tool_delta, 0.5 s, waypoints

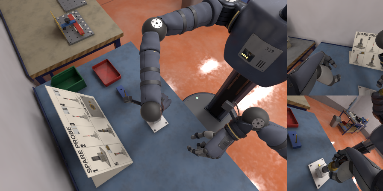R 49 755 342, 0 100 0, 42 0 91, 38, tips 15 21 124, 24 73 125, 6 73 125, -10 41 61, -22 39 55. L 170 669 163, -56 79 27, 43 0 90, 15, tips 15 -26 125, 15 -67 125, 6 -44 75, -10 -40 66, -21 -39 60. Base. Camera 1723, -1 88 47, 100 1 0

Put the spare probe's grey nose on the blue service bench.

R500501497500500615501t499500500i500500500m500500500r500499505l501500504 L500500500500500500499t500499499i499500500m500500500r499500500l500500500 B500500500
